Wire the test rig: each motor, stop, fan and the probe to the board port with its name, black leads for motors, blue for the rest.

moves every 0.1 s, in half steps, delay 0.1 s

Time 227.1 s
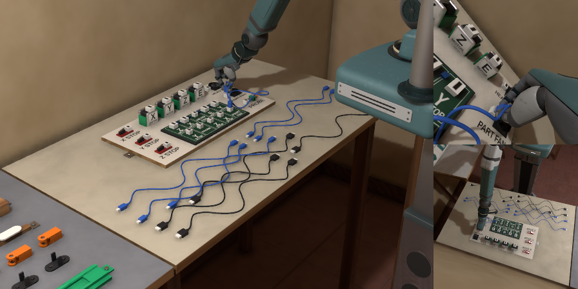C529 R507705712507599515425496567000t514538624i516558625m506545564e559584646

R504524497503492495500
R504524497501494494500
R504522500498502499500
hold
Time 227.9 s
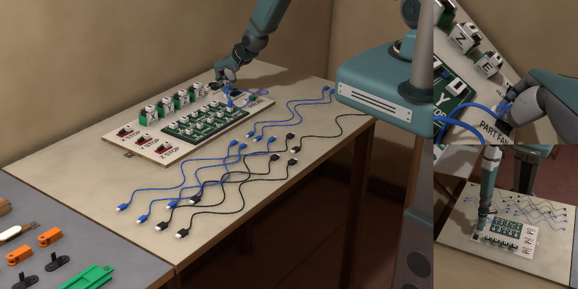C529 R507706712506599514426495568000t513539623i516558625m506545563e559585646

R502512501499498497500t507538479
R499504502t505528486i506469484m500500502
R499498502499498497500t503508496i502489495m500498507
R500492500t502493501i500504500m500499507
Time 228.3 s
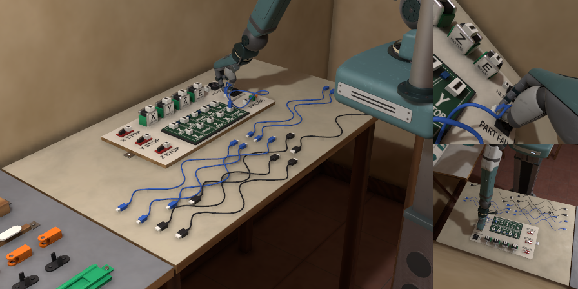C529 R507706712507599514426496567000t513538624i516558625m506545563e559585646

R500476500t501492501i499507500m500499509
R500458500t501492501i499507500
R502438496t501493500m500499504
R502426492t500498500i499501500m500500502
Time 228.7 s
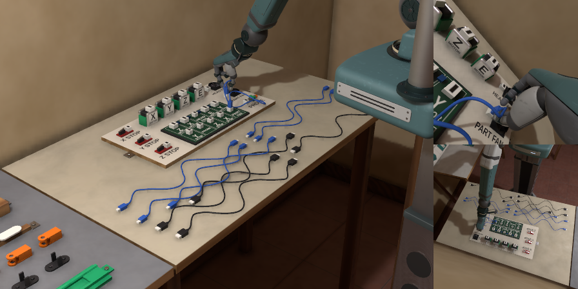C529 R507702712508599513426497567008t515531624i516563625m506544572e560581645

R502410479499502502500
R506406463496502503500t500502500i500499500
R511424433493504505500
R514456406492504507500
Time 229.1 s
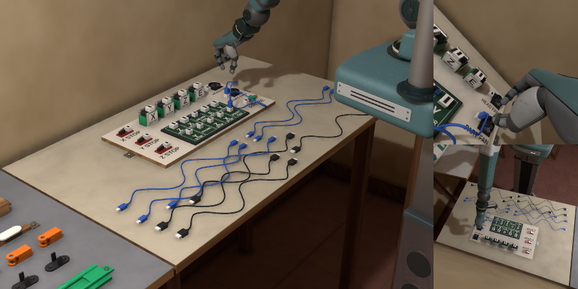C529 R508685708506599513426496567011t515528624i515565625m506544574e562565640

R515482390491504509500
R517494387489504508500
R516500384489504508500
R516502384489502508500
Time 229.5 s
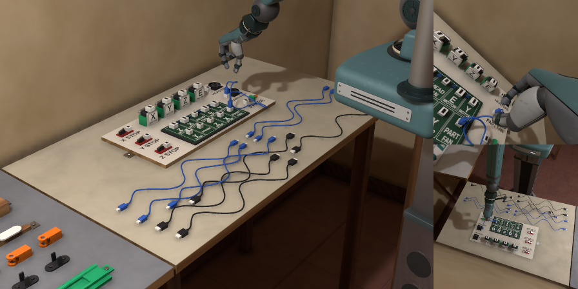C529 R511679687501600507429496570010t515529624i515564625m506544574e563552632

R515504383489502508500
R514510385489502508500
R513532394488500505500
R512556405491498504500
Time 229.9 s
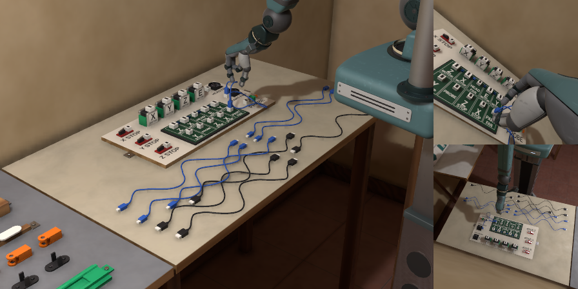C529 R514680663495600500430496571010t515529624i515564625m506544574e562546624

R510582422491498504500
R508594438
R504588454495500502500
R502570467496500503500
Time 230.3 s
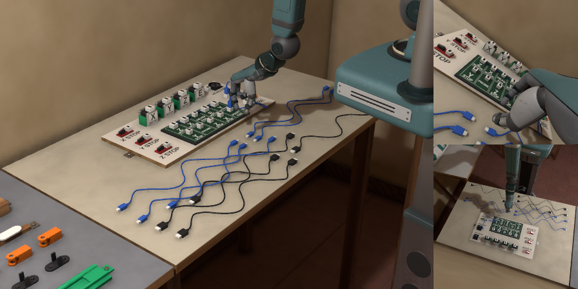C529 R517694647493600495430499571010t515529624i515564625m506544574e553555624

R501540480
hold
hold
hold
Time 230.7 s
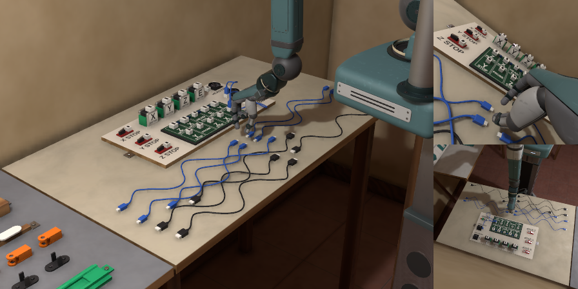C529 R517704642492599493429499571010t515529624i515564625m506544574e548564626

hold
R492502498500496500500
R482508495501494498500
R472514492501492498500
